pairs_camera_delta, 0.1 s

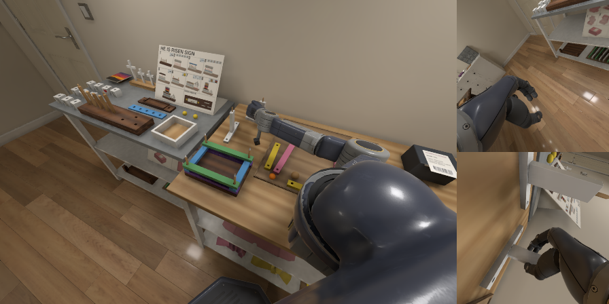R 158 -196 847, 53 -25 81, -82 -41 40, 24, tips 15 26 124, 24 65 126, 7 65 125, -10 42 56, -22 41 51. L -538 292 274, 0 69 72, 70 52 -49, 32, tips 15 -23 124, 23 -70 125, 7 -70 125, -10 -40 66, -22 -39 59. Base. Head -34 46. Camera 544, 0 -69 -72

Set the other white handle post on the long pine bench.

R: position x=+0 y=+0 z=+0 grip=-14 thumb thumb_x=-1 thumb_y=+0 thumb_z=+0 index index_x=+0 index_y=-1 index_z=+0 middle middle_x=+0 middle_y=-1 middle_z=+0 ring ring_x=+0 ring_y=+0 ring_z=+0 little little_x=+0 little_y=+0 little_z=+0 | L: position x=+0 y=+0 z=+0 rotation rx=+0.0 ry=+0.0 rz=+0.0 grip=+1 thumb thumb_x=+0 thumb_y=+0 thumb_z=+0 index index_x=+0 index_y=+0 index_z=+0 middle middle_x=+0 middle_y=+0 middle_z=+0 ring ring_x=+0 ring_y=+0 ring_z=+0 little little_x=+1 little_y=+0 little_z=-1 | base forward=+0 left=+0 turn_left=+0.0
